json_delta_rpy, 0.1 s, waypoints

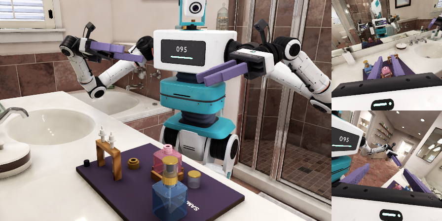R 389 -62 1193, -17 98 -7, 93 18 32, 128. L 472 254 1158, 76 -59 -28, -61 -79 1, 32. Base. Camera 1109 541 1295, -80 -51 -31, -54 84 1

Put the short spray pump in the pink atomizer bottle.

{"right": {"position": {"x": 0.3, "y": 0.2, "z": -0.2}}, "left": {"position": {"x": 24.0, "y": -23.3, "z": -13.6}, "rotation": {"roll": 1.1, "pitch": 1.8, "yaw": 1.0}}, "base": {"forward": -0.2, "left": 0.1, "turn_left": 0.0}}
